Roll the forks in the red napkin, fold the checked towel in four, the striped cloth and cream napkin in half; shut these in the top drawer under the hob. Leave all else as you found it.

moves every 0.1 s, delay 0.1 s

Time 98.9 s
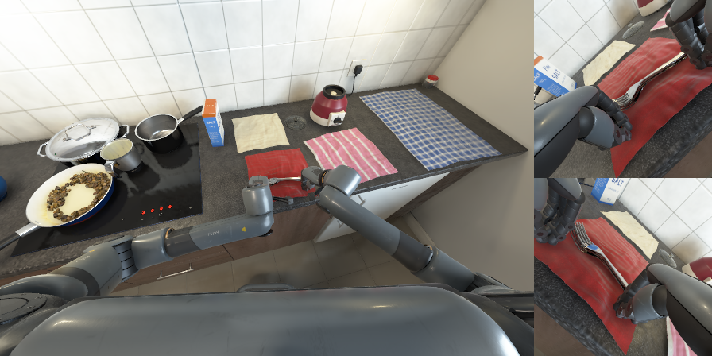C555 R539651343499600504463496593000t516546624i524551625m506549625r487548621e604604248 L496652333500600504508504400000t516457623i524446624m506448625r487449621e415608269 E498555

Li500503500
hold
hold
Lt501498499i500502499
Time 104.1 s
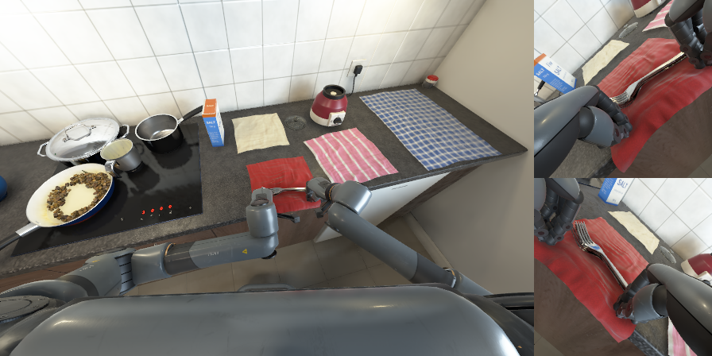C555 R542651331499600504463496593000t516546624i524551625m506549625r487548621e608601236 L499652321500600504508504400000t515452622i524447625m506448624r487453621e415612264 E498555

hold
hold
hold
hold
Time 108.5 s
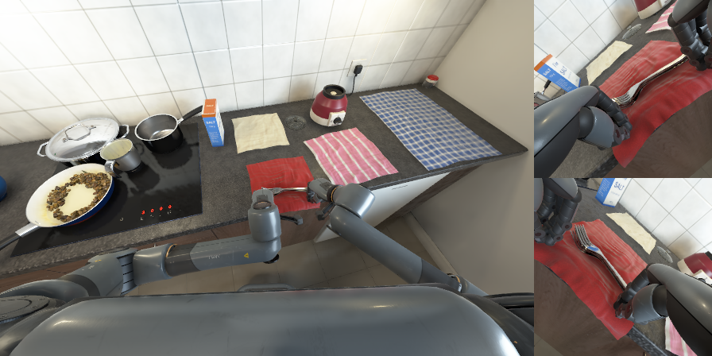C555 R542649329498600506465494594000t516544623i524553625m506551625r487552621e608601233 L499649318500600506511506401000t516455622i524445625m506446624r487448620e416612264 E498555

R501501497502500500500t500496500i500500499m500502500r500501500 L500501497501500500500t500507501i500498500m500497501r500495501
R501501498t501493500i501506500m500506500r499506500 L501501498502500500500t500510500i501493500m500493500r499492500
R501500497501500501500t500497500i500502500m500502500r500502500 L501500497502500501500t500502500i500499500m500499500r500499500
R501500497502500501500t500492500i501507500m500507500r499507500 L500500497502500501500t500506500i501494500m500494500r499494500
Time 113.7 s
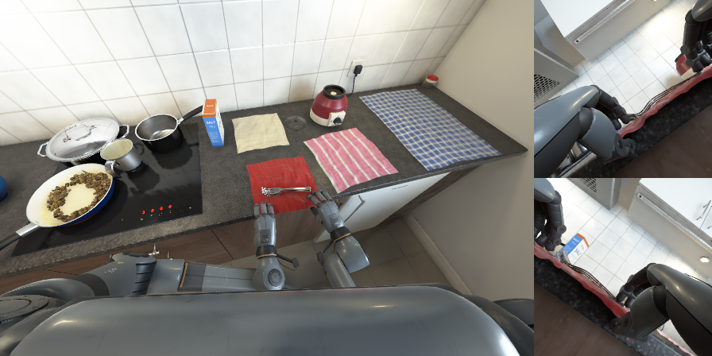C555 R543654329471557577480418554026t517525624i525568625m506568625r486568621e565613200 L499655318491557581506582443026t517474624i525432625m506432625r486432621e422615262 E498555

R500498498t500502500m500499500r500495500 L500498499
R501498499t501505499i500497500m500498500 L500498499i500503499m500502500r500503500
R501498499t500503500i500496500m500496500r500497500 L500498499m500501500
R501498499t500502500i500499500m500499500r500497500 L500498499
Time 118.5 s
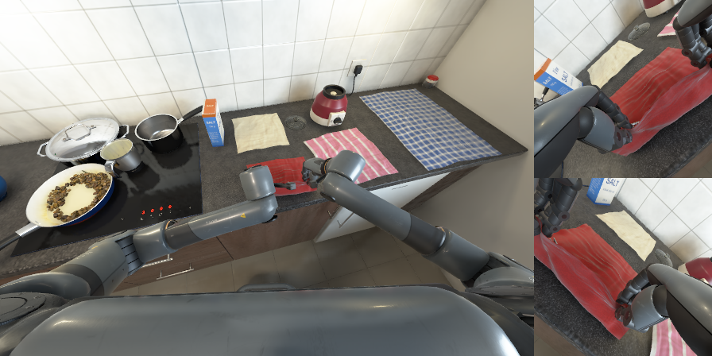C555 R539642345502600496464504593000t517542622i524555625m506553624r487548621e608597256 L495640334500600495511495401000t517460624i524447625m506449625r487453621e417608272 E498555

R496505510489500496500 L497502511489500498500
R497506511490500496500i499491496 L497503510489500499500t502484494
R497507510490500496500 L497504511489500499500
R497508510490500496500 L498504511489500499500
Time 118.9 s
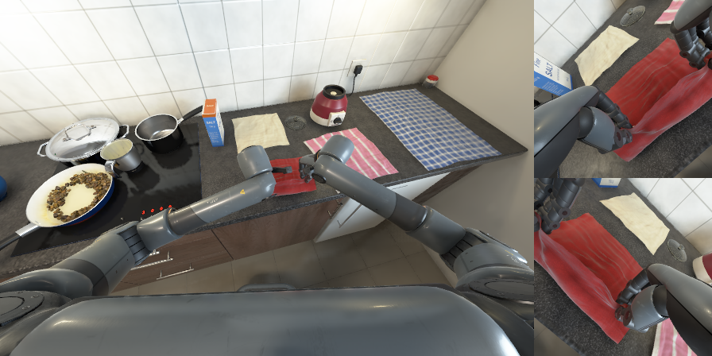C555 R538644349508598480466522591000t517542622i524555625m506553624r487548621e604596267 L494641338502598478511478403000t517460624i524447625m506449625r487453621e420606276 E498555

R497508510490500496500 L498505510490500499500
R498505506493500497500 L498503507494500499500
hold
L500499499500500500500
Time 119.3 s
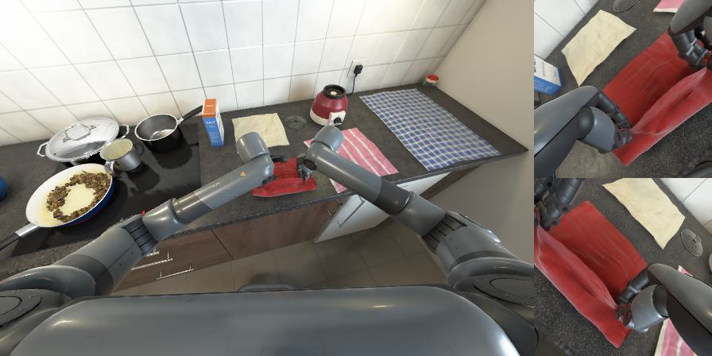C555 R538646352512594467467535588000t517542622i524555625m506553624r487548621e598596276 L493643342504594466511466407000t517460624i524447625m506449625r487453621e423605279 E498555

hold
hold
hold
L499501501
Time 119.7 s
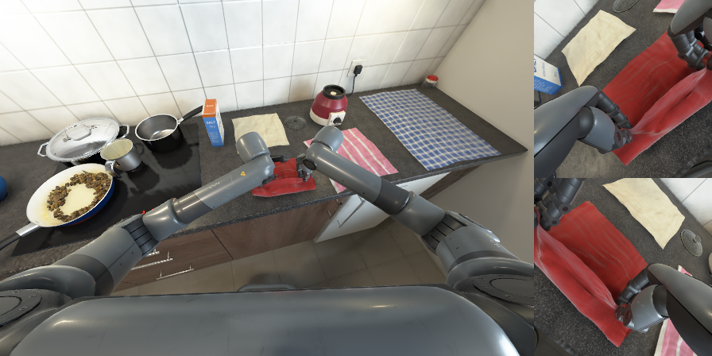C555 R538646352512594468467534588000t517542622i524555625m506553624r487548621e598596277 L493642342504594467511466406000t517460623i524447625m506449625r487453621e423605280 E498555

L499501501
hold
hold
hold
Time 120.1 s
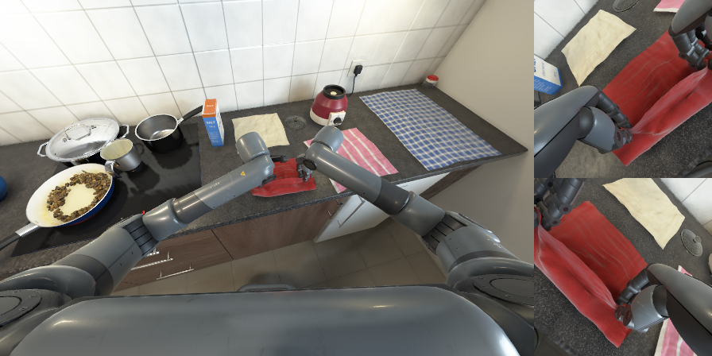C555 R538646352512594468467534588000t517542622i524555625m506553624r487548621e598596277 L493643342504594467511466406000t517460623i524447625m506449625r487453621e423605280 E498555

R500503502496500499500 L499503503496500500500
R500505503493500497500 L498505506492500499500
R499506503492500496500 L498505508491500499500
R498506503492500497500 L498505507491500499500
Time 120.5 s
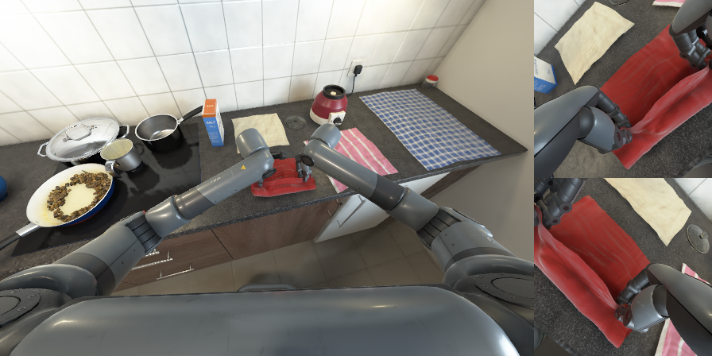C555 R538648352515591462468541585000t517542622i524555625m506553624r487548621e596595279 L493644343505591459510459409000t517460623i524447625m506449625r487453621e424604281 E498555

R499503502495500498500 L499503503
hold
L500500499500500500500
hold
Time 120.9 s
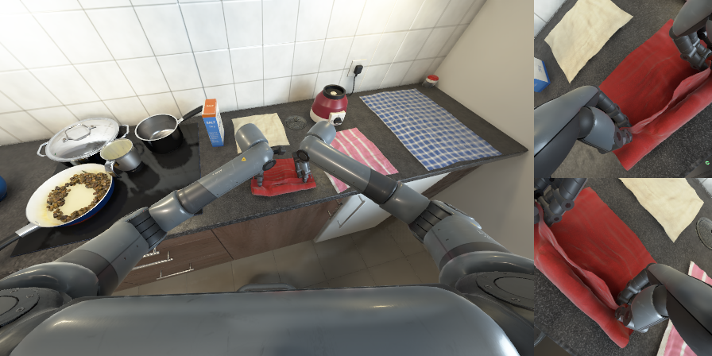C555 R537649353517588456469547583000t517543622i524555625m506553624r487548621e593595283 L493645344505588454510453412000t517460623i524447625m506449625r487453621e426603283 E498555

hold
R500501501i499491497 L500501501
Rt501507498i499494498m500498499r500502500 L499502501t501488496i499508497m500503498r500498500
R499501501t501498500i500500499m500503500r499508500 Lt501498499i500499499m500496499r499492500
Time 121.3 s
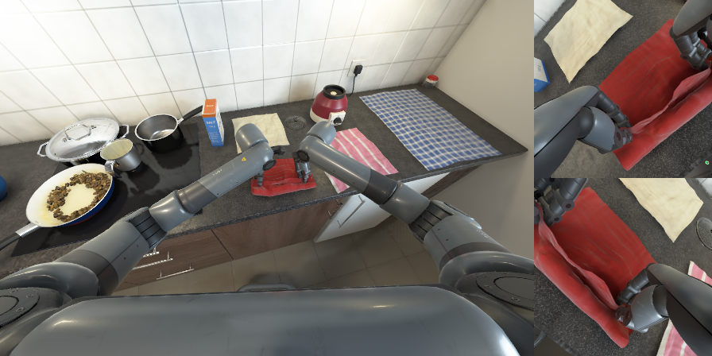C555 R537649353517588456469547583000t517542622i524555625m506553624r487548621e593595283 L493645344505588453510453412000t517460623i524447625m506449625r487453621e427603283 E498555

R499501501t500494501i500502500m500505500r499510500 L499501501t500501500
R499501501t500489502i501507500m500509500 L500501502t500508500i501492499m500491499r499488501
R499501502t500492501i500504500m500505500r500505500 L500501502t500505501i500496500m500496500r500496500
R499500503t500492500i501507500m500506500r499507500 L500501502t500509500i501492500m500493500r499493500
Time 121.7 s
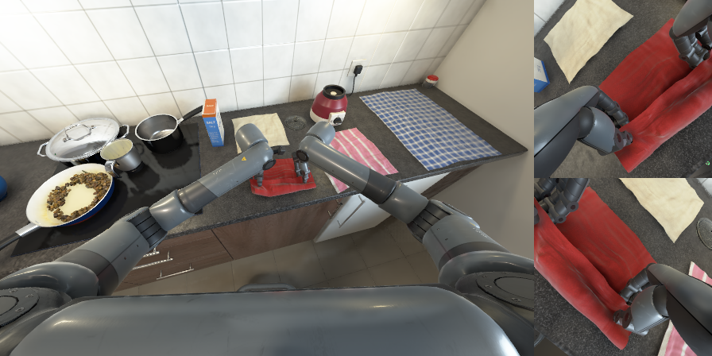C555 R537650353517588456469547583008t517535623i525559625m506559624r486558621e592595283 L493646345505588453510453412005t517464623i524443624m506442624r486442622e427603284 E498555

R499500503t500497500i500503500m500502500r500504500 L500500503t500505500i500497500m500497500r500497499
R499500503t500495500i501507500m500507500r499506500 L500500503t500508499i501494500m500493500r499493500
R499500503i501506501m500505501r500503500 L499500504t500502500i500498501m500498501r500497500
R499500504t500497500i501508501m500507501r500504500 L499498505t500503500i500496500m500496500r500495500
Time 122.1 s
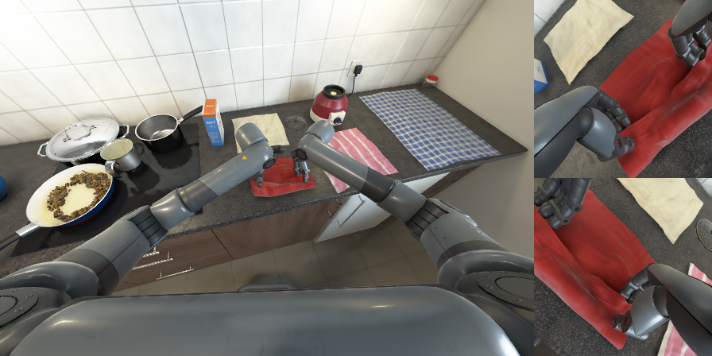C555 R537649355517588456469547583017t517529623i525563624m506564624r486564621e591595284 L492646346505588453510453412019t517472623i525436624m506436624r486436621e427603284 E498555

R498499505t500498500i501508501m500506501r500503500 L499497506i500497500m500497500
R498497507t500498500m500506501 L498496507
R498495508i501507501m500505501 L498494508t500502500i500498500m500498500r500498500
R498493510m500501500r500501500 L498493509
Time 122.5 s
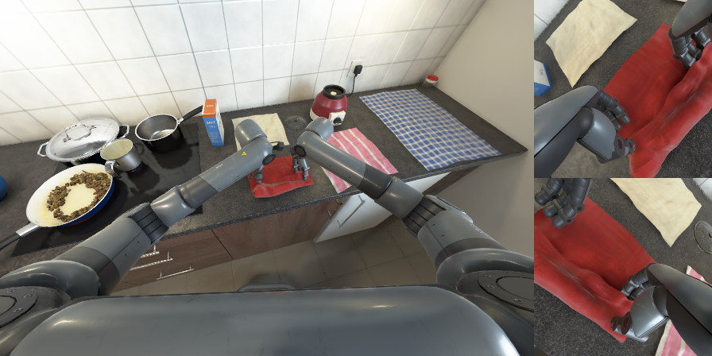C555 R536648357517588456469547583027t517527623i526570625m506570625r486568621e590594286 L492644349505588453510453412024t517473623i525433625m506433624r486433621e428602286 E498555

R498492510t500497500i500501500r500502500 L498492509501500500500t500502500i500498500m500498500r500498500
R497489510505500502500i500497499 L497490510505500500500t500502500
R497485512510500504500t500497501i500498500m500500499r500503500 L497489510510500501500t500502500i500497500m500497500r500498500
R497482513511500504500t500498500i500499500 L497489509512500502500t500502500r500498500
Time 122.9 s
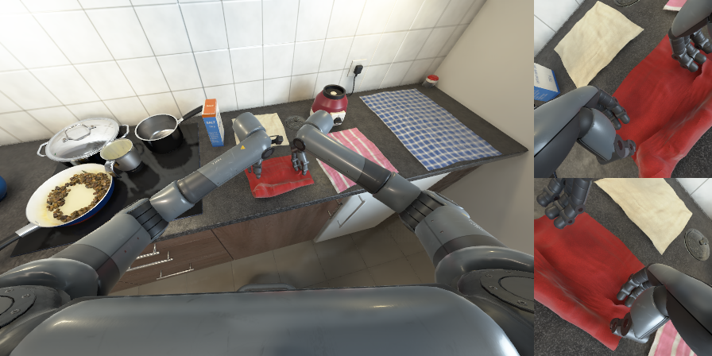C555 R535644362515591460468542585030t517524623i526571625m506571625r485569621e589593288 L491641353505591458510458410028t517475623i526431625m506431624r485431621e428600287 E498555

R496480514511500504500t500497500i500502500m500502500r500503500 L497489510512500502500t500502500i500498500m500498500r500498500
R495484515512500505500e507497498 L496491512512500501500t500503500i500498500m500498500r500497500
R496490516512500505500i500501500e506499497 L496494513512500501500r500498500
R496495515510500504500 L496498513511500501500
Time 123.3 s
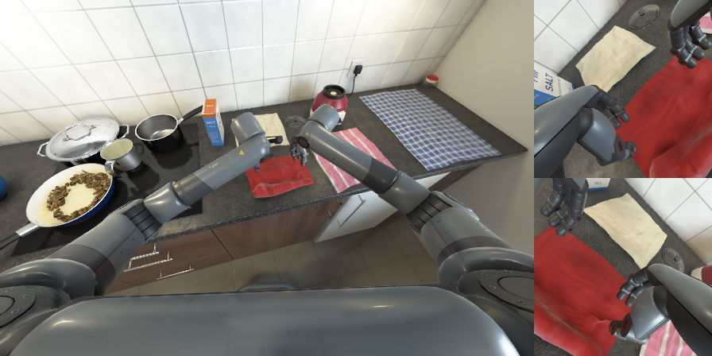C555 R533637369509597477466524591035t517521623i526572625m506572624r485573621e591592287 L489636359503597475511475404033t516478623i526428625m506428624r485428621e425599287 E498555

R496500514509500504500 L497501513511500501500e493498499
R496504515510500504500 L496504514510500501500
R496507515510500503500 L496506515510500501500
R495510515509500503500 L496510515510500501500
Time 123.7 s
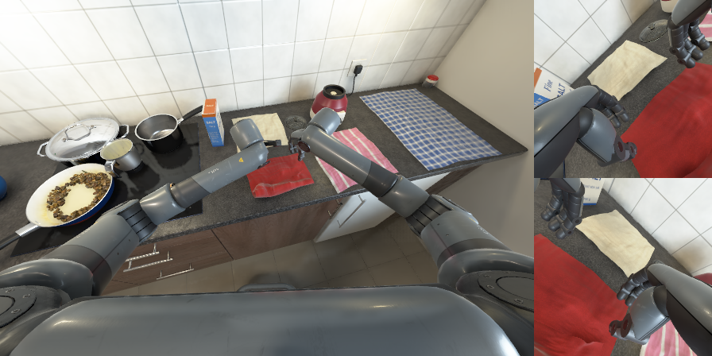C555 R531637376503600492465509593035t517521623i526572625m506572624r485573621e592593285 L487637366501600491511491401035t516479623i526428625m506428624r485427621e422599286 E498555

R496512513508500504500 L496512515509500501500
R497508508506500502500 L497508509506500501500
hold
hold
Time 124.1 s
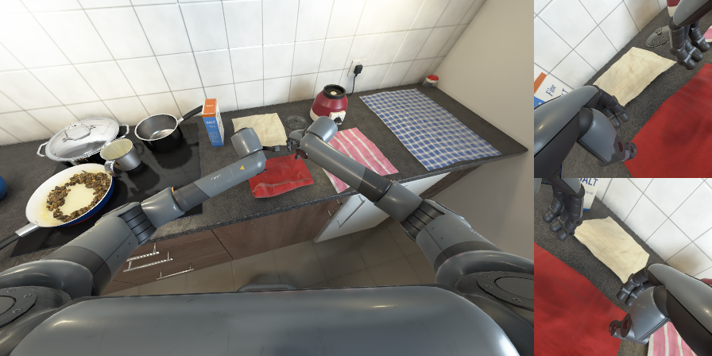C555 R529641381500600502465498594035t517521623i526572625m506572624r485573621e590596284 L486641371500600502511502401035t516479623i526428625m506428624r485427621e421600285 E498555

hold
hold
R500509499500501501500 L501510495500499500500
R499517498500502501500 L501519489500498500500
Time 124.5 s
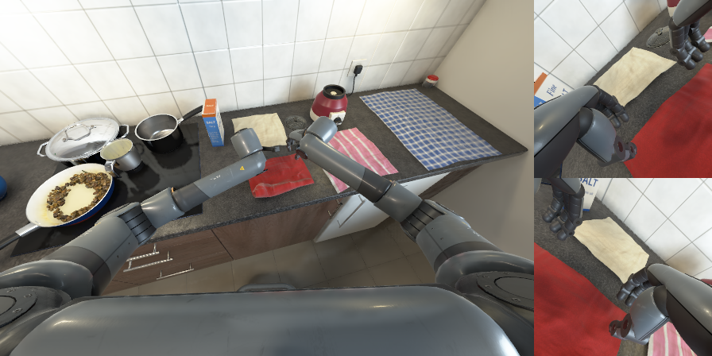C555 R529642381499600502465498594035t517521623i526572625m506572624r485573621e590597283 L486643370500600502512502401035t516479623i526428625m506428624r485427621e421601284 E498555

R499518498500502500500 L501520489500498500500
R499514498500502500500 L501516493
R499511499 L501513497500499500500
R500509500 L501510499
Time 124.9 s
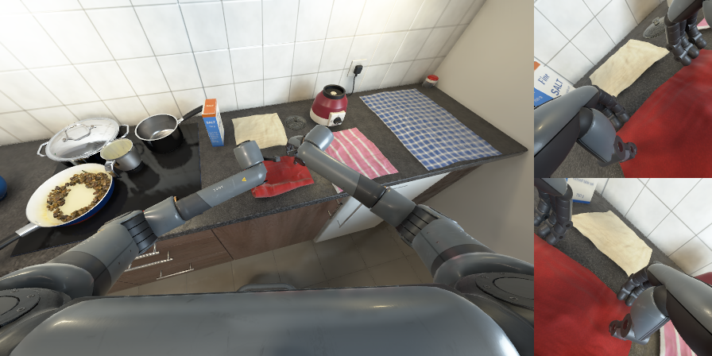C555 R529648381499600502468498595035t517521623i526572625m506572624r485573621e588599282 L486650367500600502514502401035t516479623i526428625m506428624r485427621e422603282 E498555

R500507500 L500507499
R500505500 L500505500
L500503500
R500504500
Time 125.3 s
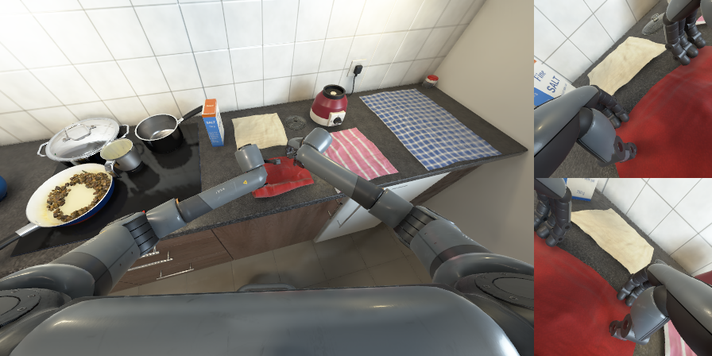C555 R529650381499600502468498595035t516521623i526572625m506572624r485573621e587600282 L487652367499600502514502401035t516479623i526428625m506428624r485427621e422604281 E498555

hold
hold
R501503500 L500503500
Rr500498500 Lr500502500
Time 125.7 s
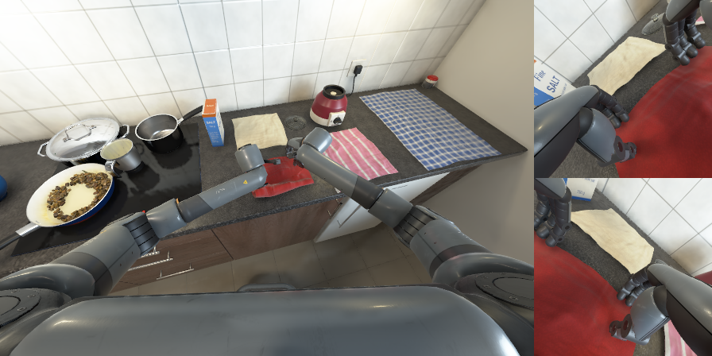C555 R529650381499600502468498595035t516521623i526572625m506572624r485573621e587600282 L487652367500600502514502401034t516479623i526428625m506428624r485427621e423604281 E498555

R501503499t501506499i500496499m500498499r501494500 L500503499t501496500i500503500m500501500r501506500
Rt502514498i499492499m500496499 L500503498t501490498i500506499m500503499
R501503499t503523494i499487497m500493498 L500503498t502481496i499511498m500505499
R501502499t503530490i499484496m500491498r500497500 L500503499t502479494i499511497m500506498r500503500
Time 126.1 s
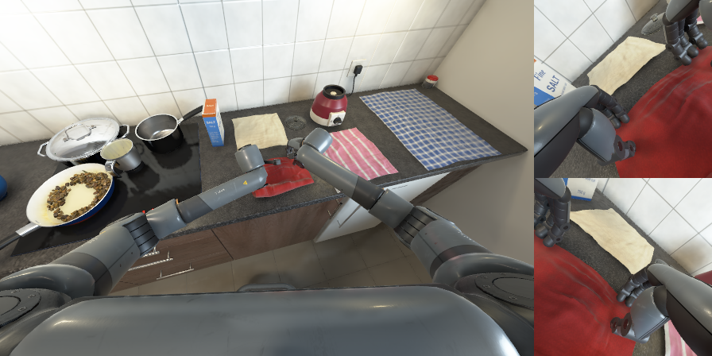C555 R529650381499600502468498595023t517529622i525567624m506570624r486567621e587600282 L487652367500600502514502401026t517474622i525432624m506429624r486433621e422604281 E498555

R501502499t502520492m500492498r500496500 Lt502481494i499511497m500507498r500503500
R501501499t500507499i500494499m500495500r500495500 L500501499t501489497m500506499r500504500
R501500498t500498502i500497500r500495500 L500500498t499517506i501491503m500498503r500498500
R501501498t499495503i500498500m500500501 L500500498t498518506i501492503m500497503r500498500
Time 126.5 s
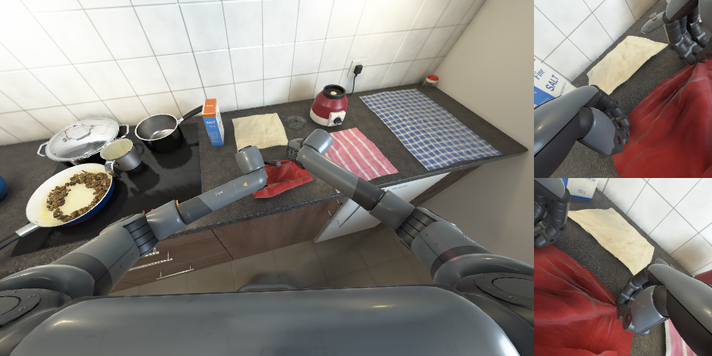C555 R529651380499600502468498595000t519547617i525558622m506561622r486563621e588600281 L487653366499600502514502401000t518454618i525442622m506437622r486436621e422604280 E498555

Rt499492503i500501500m500502501r500499500 L500501499i501493503
R500501499t499489504i500505502m500503502r500502500 L500502499t499505502i500499501m500500501r500501500
Rt499487504i501507502m500503502r500504500 L500503498t499504501m500501500
R501501499t499491503i500505502m500502502r500502500 Lt500502501i500502500m500503500r500503500
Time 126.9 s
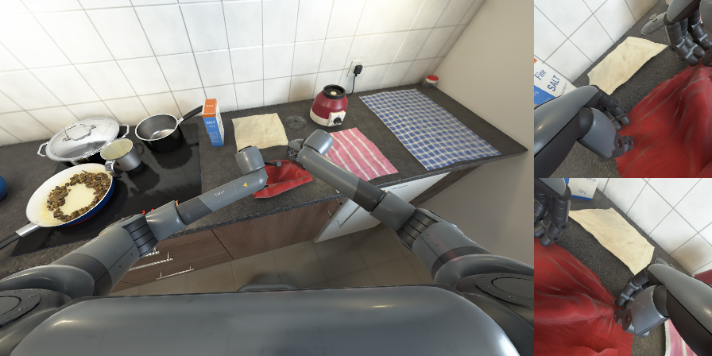C555 R530651379499600502468498595007t517537621i525559623m506562623r486562621e588600281 L487652365500600502514502401017t517468623i525435625m506434625r486434621e422605280 E498555

R501502498t499493502i500504501 L500503498t500496499i500505499m500503499r501507500
Ri500502501 L500503498t501489497i499508497m500504498e497498500
Rt500495501 Lt501487496i499508497m500504498
Ri500499500 Lt501492498i500504499m500502500
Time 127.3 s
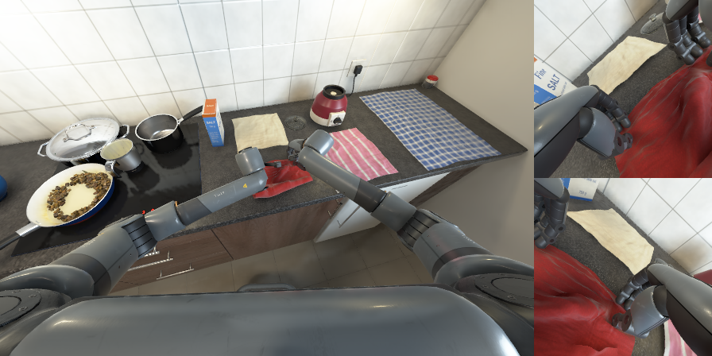C555 R530650379499600502468498595016t517532623i525564625m506563625r486563621e589601280 L487653365500600502514502401001t518459620i524443622m506439623r486441621e421604280 E498555

Rt500495501i500499500 Lt500499500i500500501
Lt500503501i500499501m500499501r500501500
Lt500504502r500502500
Lt500504502i500498501
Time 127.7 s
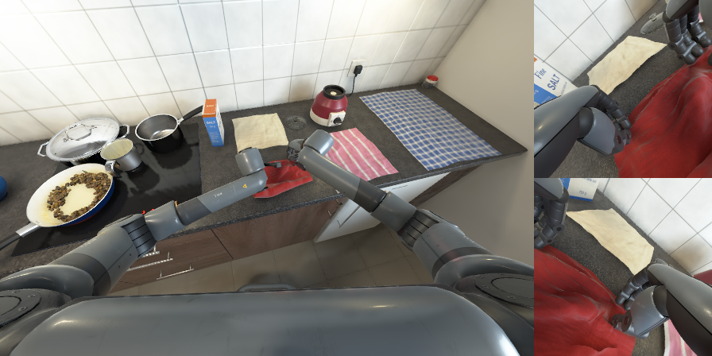C555 R530650379499600502468498595016t517531623i525563625m506563625r486563621e589600280 L487653365500600502514502401001t518459621i524443623m506440623r486442621e421604280 E498555

Lt499504502
Li500498501r500501500
Lt499504502m500500501r500501500
Lt499504501
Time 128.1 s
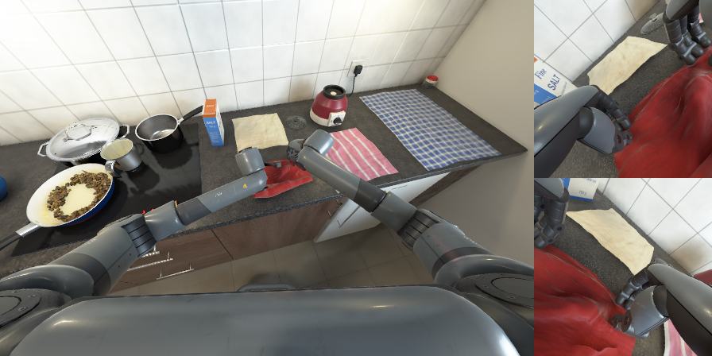C555 R530650379499600502468498595016t517531624i525563625m506563625r486563621e589600280 L487652365500600502514502401004t517461622i525442624m506439624r487444621e421604280 E498555

Rm500499500 Lr500501500
R501503499502500500500t500497501 L500502500502500500500t500505501r500499500
R501503499506500502500t500498501i500498500r500498500 L500502499504500501500i500499500r500497500
R501503499506500502500t500504499i500497499m500498499r501494500 L500502499504500501500t500505501i500498500r500495500
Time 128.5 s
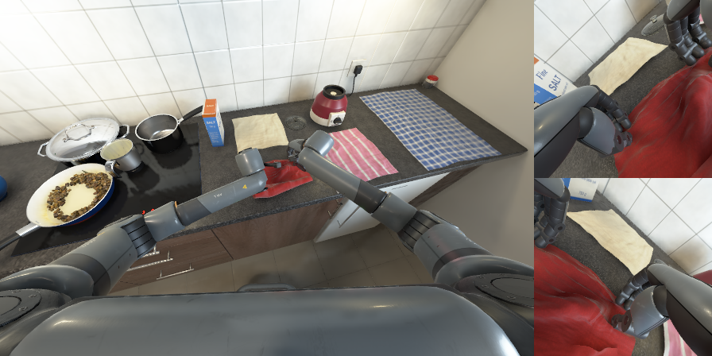C555 R530650379499600504468495595016t517530624i525563625m506563625r486563621e589601280 L487652365499600505514505401006t517462622i525441624m506439625r487444621e421604280 E498555

R501504499t501513497i499493498m500496499r501493500
Rt502518494i499491497m500495498 L500503500t499505501
Rt501513496 Lt499505501r500499500
Rt500505498i500497499r500498500 Lt499505502
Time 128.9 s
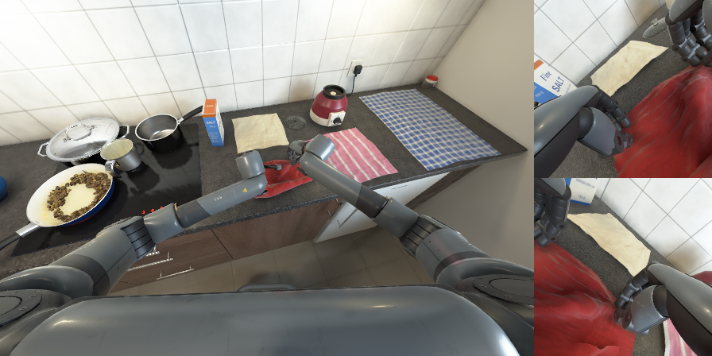C555 R530651379497600508468491594000t518543620i524555623m506558623r487556621e589602277 L487652365499600507514508401008t517464623i525439624m506439625r486440621e421605279 E498555

Rt500499501i500500501m500500501 Lm500501500r500501500
Rt500502499i500498499m500499500 Lt500501500r500504500
Rt501504499i500496499m500498500 Lt501496498i500503499m500503499r500505500
Rt501508497i500494498m500497499r500499500 Lt501490497i500506499m500504499r500504500
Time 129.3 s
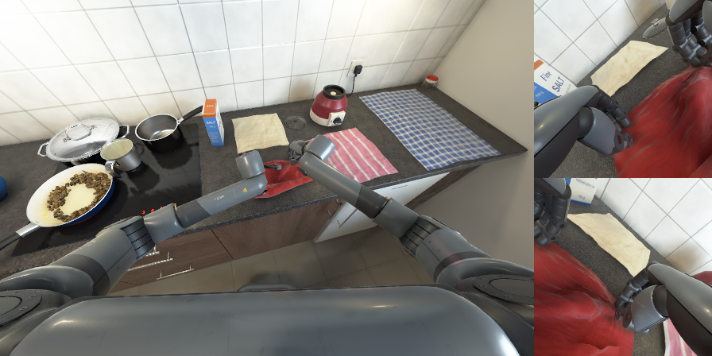C555 R530651379497600508468491594000t517544620i524555623m506557623r487555621e589602277 L487652365499600507514507401008t517464623i525439624m506440625r486442621e421605279 E498555

R499501501t501508497m500497499 Lt502484495i499509497m500505498
Rr500499500 Lt501487495r500501500
R500502501t501504499m500498500r500499500 Li500506498m500503499r500502500
Rt502506498i500494498 Lt501492497
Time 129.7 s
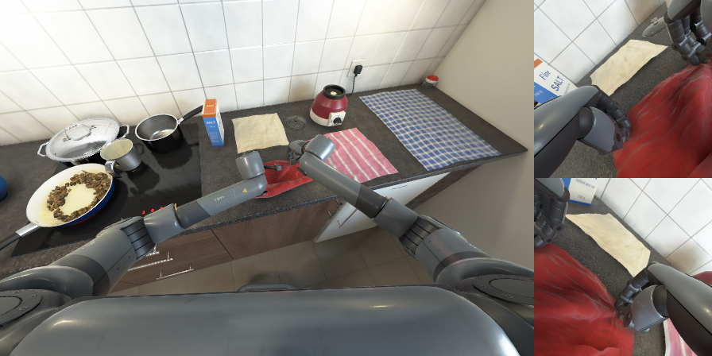C555 R530651379497600509468491594000t517546620i524554623m506556623r487554621e589602277 L487653364499600507514507401000t517454620i524444623m506445623r487445621e421605279 E498555

Rt502508497i499493498m500497499 Lt499511504i500495502m500497502r500499500
R500501501r500499500 Lt500510504i500498502
Lt500501501i500501500m500500501r500501500
Rt502506498i500494498m500499500r500499500 Lt501491497i499507498m500504499r500503500
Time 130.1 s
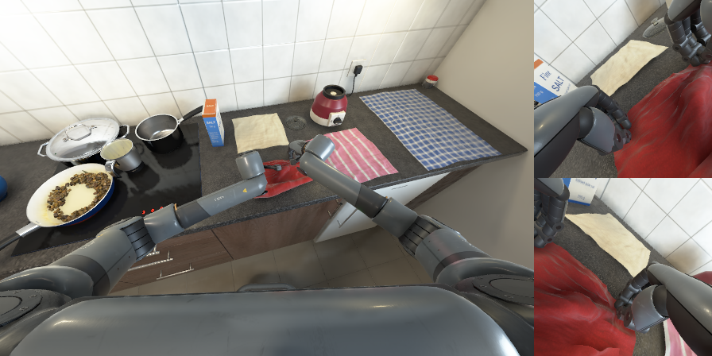C555 R530651379497600509468491594000t517546620i524554623m506554623r487553621e589602278 L487652365499600507514508401000t517459622i525442625m506443624r487444621e421605279 E498555

Rt502508497i499493497m500498500 Lt502485494i499509496m500506497
Rt502509496r500499500 Li499508497m500505498r500502500
Rt502510496i499492497
Rm500498499 Lt500506503i500500501m500500501r500504500
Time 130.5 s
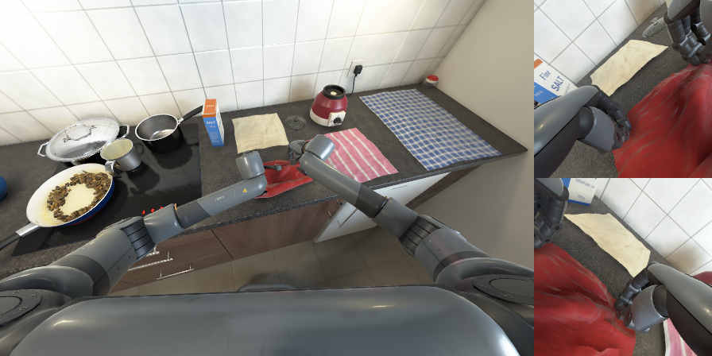C555 R530651379497600509468491594000t516545620i524554623m506553623r487552621e589602277 L487653364499600507514507401000t517454621i524445623m506447623r487448621e421605279 E498555

Lt500504503i500501501m500503501r500505500
Rr500499500 Lt500502502i500502501
Lt500500501i500505500m500504500
Lt500498501i499506500m500505500
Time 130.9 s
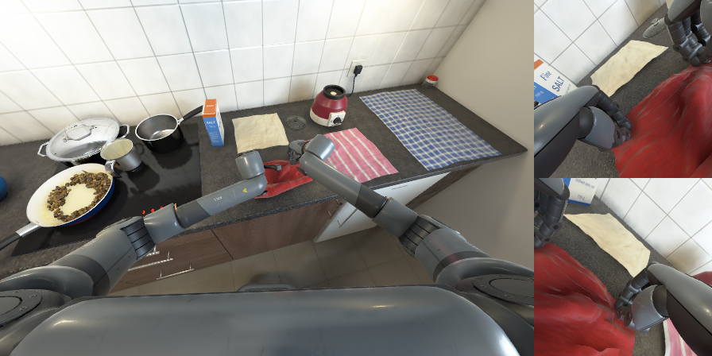C555 R530651379497600509468491594000t516546620i524553624m506553623r487551621e589602278 L487652365499600507514508401000t517456623i524445625m506448625r487452621e421605279 E498555

R500501500 L500502500i499507499
R500498501 L500499500t500498499i500505498m500502499
R500495501 L500497500t501489496i499511496m500505497
R500493501 L500494500t502480492i499514495m500507496
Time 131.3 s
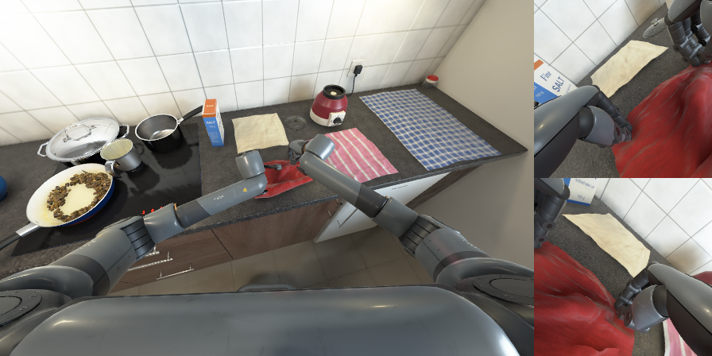C555 R530650379497600508468491594000t516546620i524554624m506553623r487551621e589602277 L487652364499600507514507401000t516458624i524448625m506450625r487453621e421605279 E498555

R500493500m500497499 L500492500t503477491i499513495m500508497
R500493499 L500492499m500507497
R500494499t501495503i500499501m500499501r500497500 L500493500
Rt501496503i500498501m500497501 L500496500t501500500i500501500m500499499r500498500
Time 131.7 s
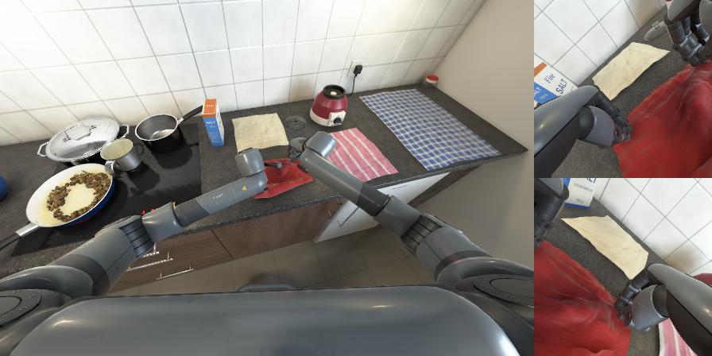C555 R530647379497600508468491594000t516546620i524554624m506553623r487551621e590601278 L487649364499600507514507401000t516457624i524450625m506451625r487453621e420605279 E498555

Ri500496501m500497501 Lt501501500i500499500m500498499r500496500
Ri500497499m500499500r500503499
Rt501502499i500496498m500499499
Rt501503499r500503500
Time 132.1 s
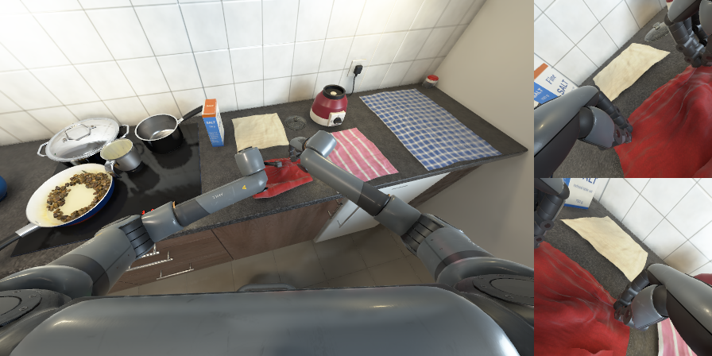C555 R530647379497600508468491594000t516541623i524552625m506552624r487550620e590601278 L487648364499600507514507401000t516460624i524450625m506449625r487449621e420604279 E498555

hold
Li500499500
hold
Lt501498499
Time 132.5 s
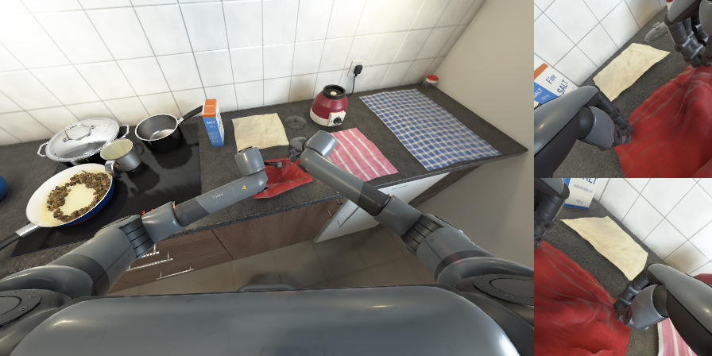C555 R530647379497600508468491594000t517542623i524553625m506551624r487552621e590601278 L487648364499600507514507401000t516460624i524450625m506449625r487449621e420604279 E498555

Li500498500
Li500498500
Lt501497499
Li500499500
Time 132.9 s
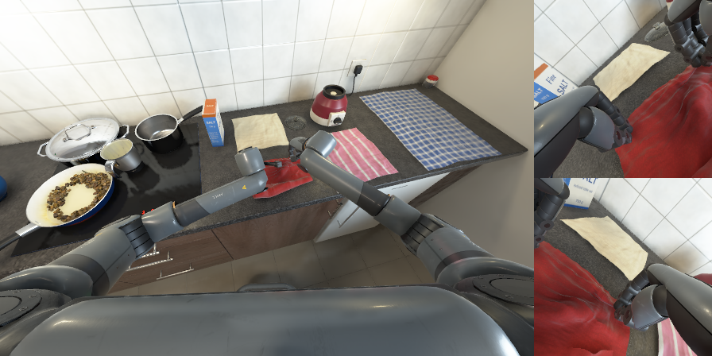C555 R530647379497600508468491594000t517542623i524553625m506551624r487552621e590601278 L487648364499600507514507401000t516461624i524450625m506449625r487449621e420604279 E498555

hold
hold
hold
Rm500499500 Li500498500
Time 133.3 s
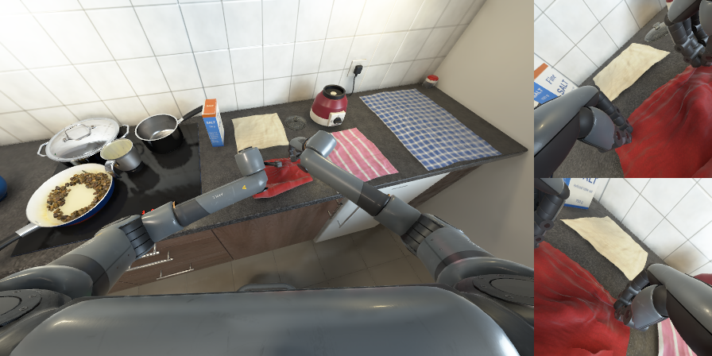C555 R530647379497600508468491594000t517542623i524553625m506551624r487552621e590601278 L487648364499600507514507401000t516461624i524450625m506449625r487449621e420604279 E498555

Li500498500
R500499500i500497499 Li500498500
R500498499t500502499 L500499501t501499499i501493501m500498500r500498500
R500497499 L499498502499500500500t500500499i500495500
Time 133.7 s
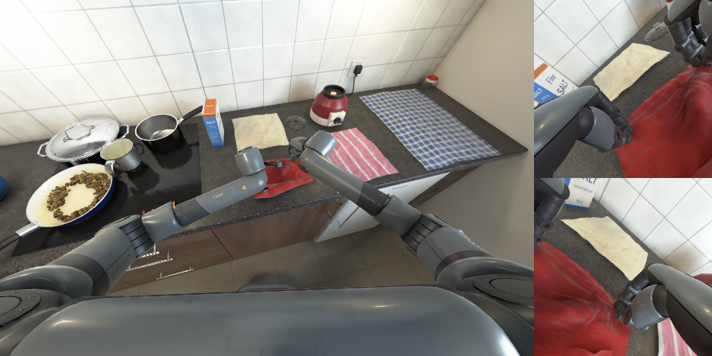C555 R530647379497600508468491594000t516542623i524553625m506551625r487552621e590601278 L487648364499600507514507401000t516461624i524450625m506449624r487448621e420604279 E498555

R501497499 L499497502t500507499i501489501m500492500r499492500
R501496499 L499497502499500500500t500503500i500496499m500497500r500497500
R500496498 L500497502499500500500t500507500i501493499m500493500r499493500
R500496498 L500497502499500500500t501503500m500497500r500496500
